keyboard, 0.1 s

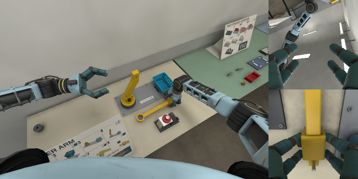R 258 715 368, 0 100 0, -46 0 89, 36, tips 18 -26 130, 19 26 130, -19 27 130, -19 -25 130. L -122 371 276, 99 0 13, -12 -38 92, 58, tips 19 37 130, 19 -37 131, -19 -37 131, -19 37 131. Base. Head 3 57. Camera 764, 0 84 54, 100 0 0

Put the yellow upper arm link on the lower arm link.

R> r10 x15 L> r14
